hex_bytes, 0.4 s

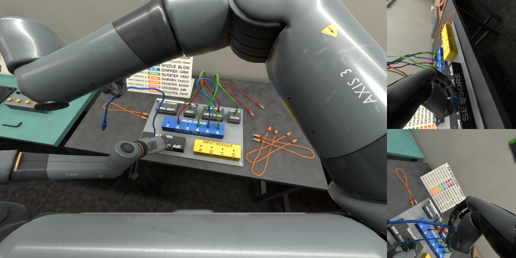R -210 325 349, 35 94 1, -2 -1 100, 0, tips 17 35 108, 24 51 109, 6 45 63, -14 42 56. L -169 639 319, -21 83 52, -94 -4 -33, 23, tips 17 -27 124, 25 -67 125, 6 -66 124, -14 -65 121. Base. Head 0 57. Camera 716, 0 84 54, 100 0 0

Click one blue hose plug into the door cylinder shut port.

800800800800800800FF4800800800800800800800800800800800800800800800800800800C557FE7F180080080D800800800800800800800800800800800800
